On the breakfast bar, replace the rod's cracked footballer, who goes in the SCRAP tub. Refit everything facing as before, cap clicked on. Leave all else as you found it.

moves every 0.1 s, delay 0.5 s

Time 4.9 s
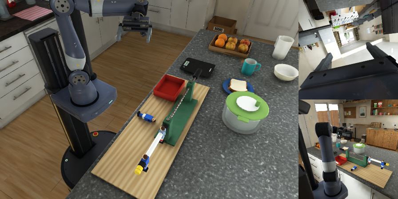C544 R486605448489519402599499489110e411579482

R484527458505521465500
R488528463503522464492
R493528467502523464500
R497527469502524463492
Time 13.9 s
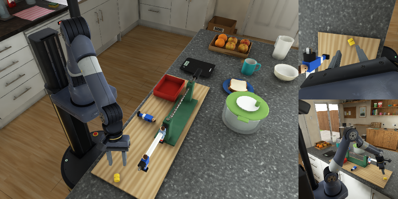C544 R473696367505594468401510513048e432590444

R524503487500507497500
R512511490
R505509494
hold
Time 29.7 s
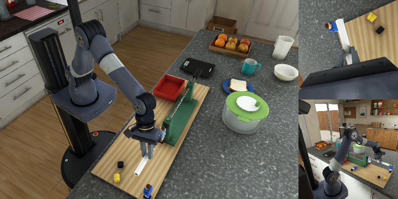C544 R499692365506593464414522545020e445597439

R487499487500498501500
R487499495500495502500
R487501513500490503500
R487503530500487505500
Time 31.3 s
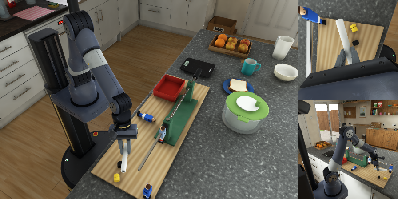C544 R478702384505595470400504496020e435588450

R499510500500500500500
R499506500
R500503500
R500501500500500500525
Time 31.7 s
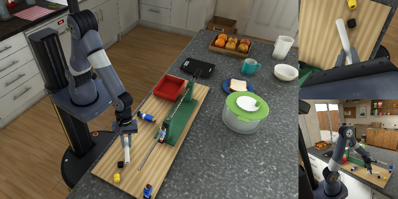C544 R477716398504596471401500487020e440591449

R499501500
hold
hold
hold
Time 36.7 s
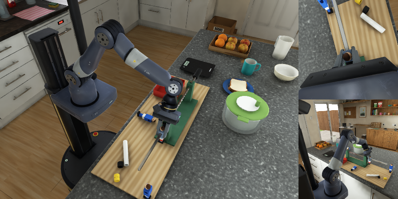C544 R516695398479589460411499546022e462601454

R476499456
R476499456
R475499456
R476499457
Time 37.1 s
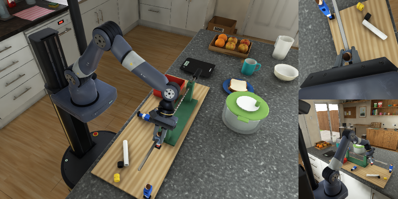C544 R510695386479589460411499546022e459601449

R476499458
R479499463
R482499469
R484499474499501500500
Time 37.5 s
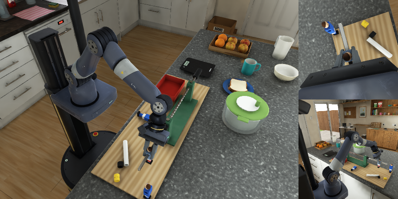C544 R500695366479589460411500546022e455603440

R485498479499502499500
R483498488499503500500
R479496499500503501500
R479495518502501502500
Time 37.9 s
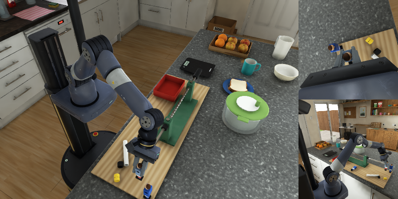C544 R490695348479589460411500546022e452607431

R482496536505498503500
R487496549506496504500
R493497555506495504500
R501499557507495501500
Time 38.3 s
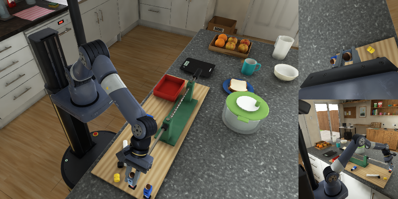C544 R484694344477589461413500549022e449607428

R508502557509495498500
R513504556510496496500
R517505555510496495500
R520505555510496493500
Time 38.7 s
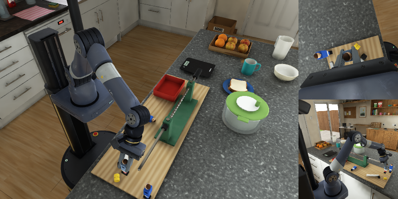C544 R478693363475590466411492544022e444597439

R522505555510497492500
R524505554510497491500
R525504554511497491500
R525502555512498491500
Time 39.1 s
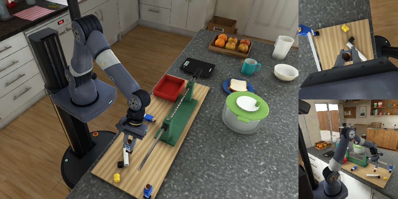C544 R483694387481595476408491537022e442591449

R525502555512499491500
R526501554511499491500
R526500553512498491500
R526498554512499491500
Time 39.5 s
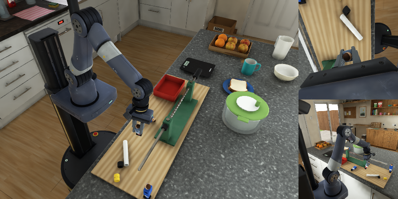C544 R492697410493599490405497532022e441588457

R526497554512499491500
R526497554513500491500
R526496554513500491500
R526495555513501492500
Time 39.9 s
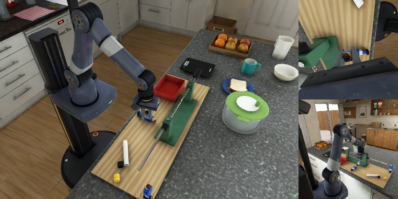C544 R504697437507599508405504530022e441587463

R525494555514501492500
R525495554515502493500
R525495553515502494500
R526496554515503494500
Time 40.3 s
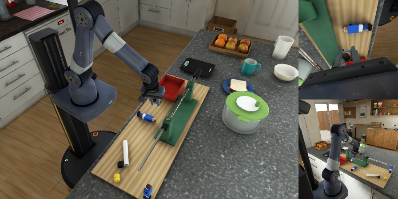C544 R514696457518596523405510531022e442586467

R524499553515504496500
R520506547514505498500
R515514539513505501500
R507518526509504503500
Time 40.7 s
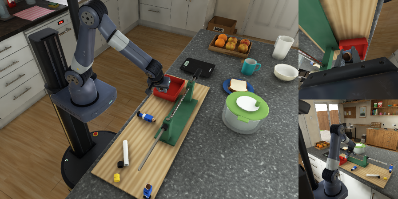C544 R524694480527587541407512536022e446587471

R500518513505502504500
R497511504
hold
hold
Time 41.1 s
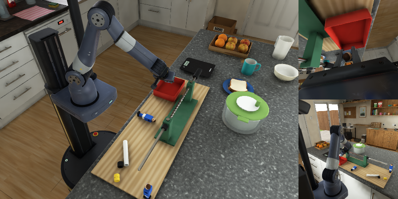C544 R533697501532577555410506544022e454591475

hold
R499506499
R498514499
R498520499
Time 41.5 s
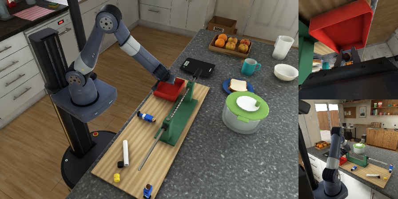C544 R533703504530576558411500546022e459594475

R499521499
R499519500
R499513500
R499508500
R499505499
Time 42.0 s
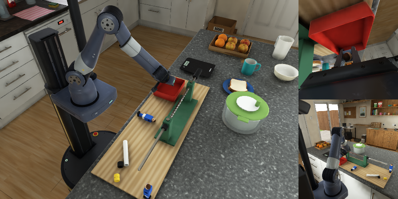C544 R532708504530576558411500546022e462596475

R499502499
R499500500500500500524
hold
hold
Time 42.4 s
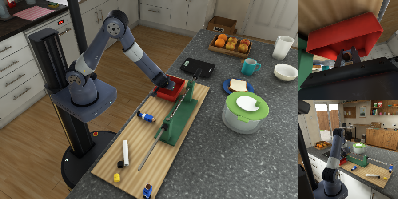C544 R532714504530576558411500546022e467600475

hold
hold
hold
hold
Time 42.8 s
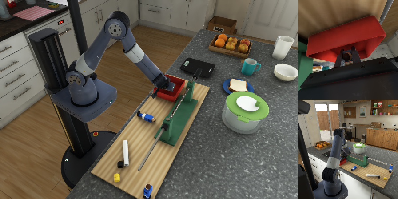C544 R532716504530576558411500546030e467600475

hold
R496492494
R492484487
R486477478499496499500
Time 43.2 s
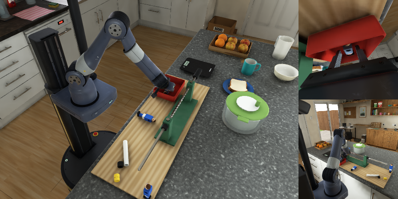C544 R532716504530576558411500546046e467600475

R483474470497489499500
R478475461494478499500
R474478453492468498500
R473485451490462497500
R475492454489460498503
R476497456489459498500
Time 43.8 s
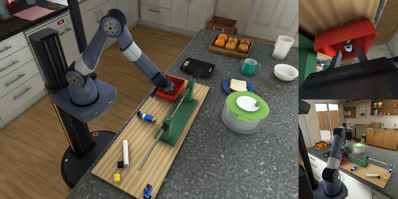C544 R529708497528576559409502542046e460595471

R478500457490459498500
R478504457489459497500
R478509458489460497500
R478514460490462498500
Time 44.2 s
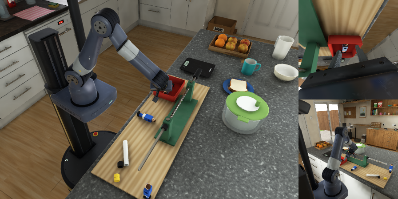C544 R519700478503583556400508494047e457594464

R479519465491467499500
R484521478494478499500
R489519490498490499500
R494512497
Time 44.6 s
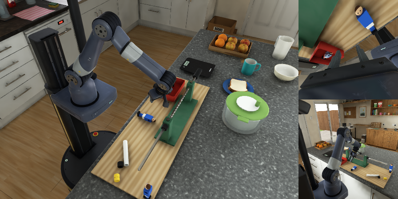C544 R509701459479591536422507438049e459596461

R497504499
R499500500499500500500
R499499500
hold
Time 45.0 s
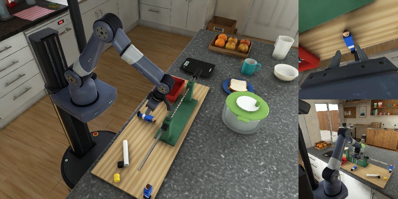C544 R502709447470594516453500412049e460598460

R498501500
R496507502
R494514503
R493517504
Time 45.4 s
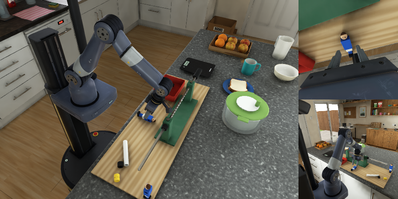C544 R501711446470594515454500411049e460598460

R494517503
R495513502
R496508501
R497504501
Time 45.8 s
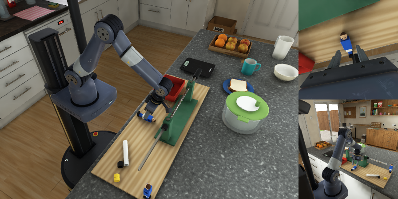C544 R500714447470594515454500411049e461599460

hold
hold
R499499500500500500460
R499499500500500500460
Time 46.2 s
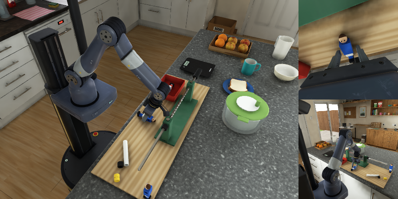C544 R498720448470594515454500411049e464600459

R499499500500500500460
R499499500500500500460
hold
hold
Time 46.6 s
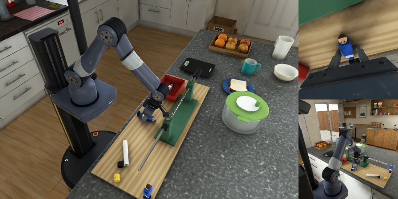C544 R498720448470594515454500411044e464601459

hold
hold
R498490498
R496479494
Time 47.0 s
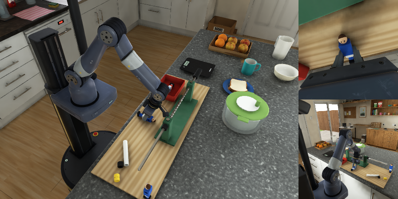C544 R498720448470594515454500411029e464601459

R489470482
R483467470
R478470458
R476476449500500500500
R476483444499500498500
R478488442497500496500
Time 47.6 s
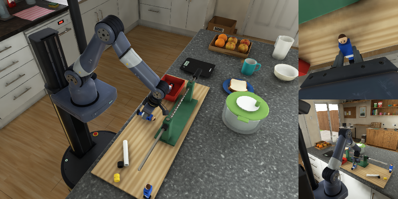C544 R496713445470594515454500411029e459597459

R482492441495500492500
R484494439492500487500
R488496437489500481500
R491498436487500477500
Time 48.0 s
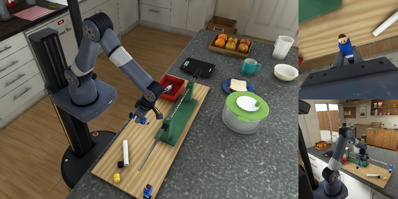C544 R486702420472595515454501411029e449593452

R495499438485499474500
R498499441484499472500
R500499446485500472500
R502499450485500473500
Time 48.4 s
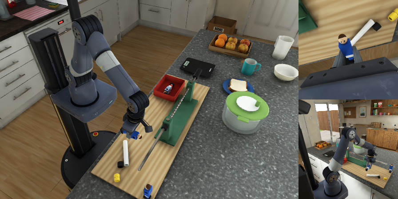C544 R480700393494600504453501412029e440592445

R504498458486500476500
R504498466488500479500
R505498471489500480500
R506498473490500480500
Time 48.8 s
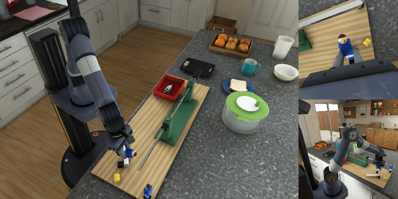C544 R479699371530594486454501411029e430592439

R507498474489501480500
R509498477489500479500
R513497483488500478500
R515496489488500479500
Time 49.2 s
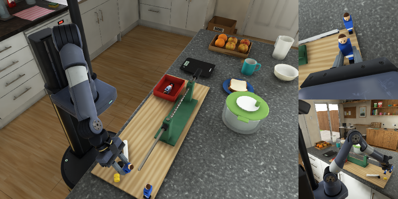C544 R481699355558576471455500411029e426596431

R515496500491501485500
R513497509495501492500
R508498510498500497500
hold
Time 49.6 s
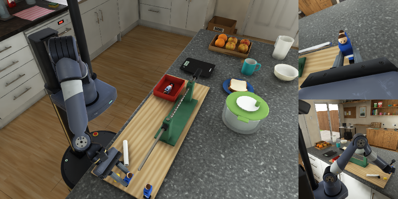C544 R485698346577550461455501411029e425603421

hold
hold
hold
hold
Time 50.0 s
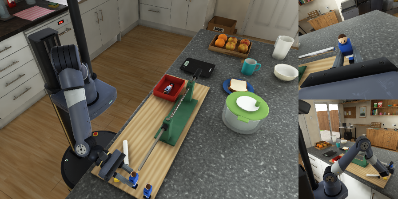C544 R491697347583534456454500411029e428607418

R500500502
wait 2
R500499501
hold
R500499501
R502499504
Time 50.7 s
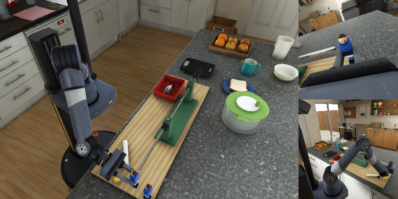C544 R491698347583534457454500411029e428607418

R504500506
R504500507
R503499508
R503499507
R502499505
R501499504
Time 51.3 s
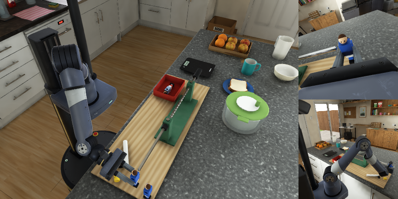C544 R492698349583534457454500411029e428606418

hold
hold
hold
R502499506
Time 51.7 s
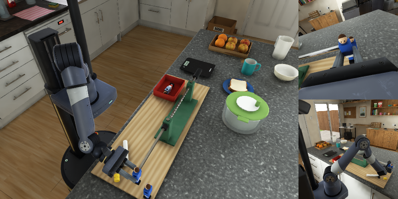C544 R493698351583534457454500411029e429605420

R506499512
R509499517
R509499520
R508499518
R506499513
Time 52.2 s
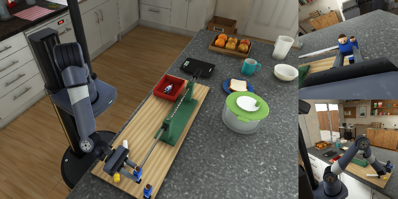C544 R494698352583534457454500411029e430605420

R504499509
R503499506
hold
R500499501500501500517
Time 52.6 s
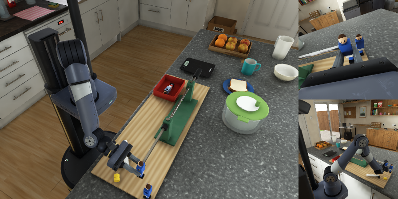C544 R497698359583535457454500411029e433603423

hold
hold
hold
hold
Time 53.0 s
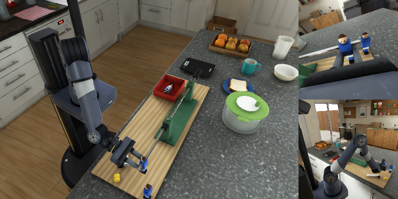C544 R499698363583535457454500411029e434602425

hold
R492497505
R485493510501499499500
R484492516505499499500
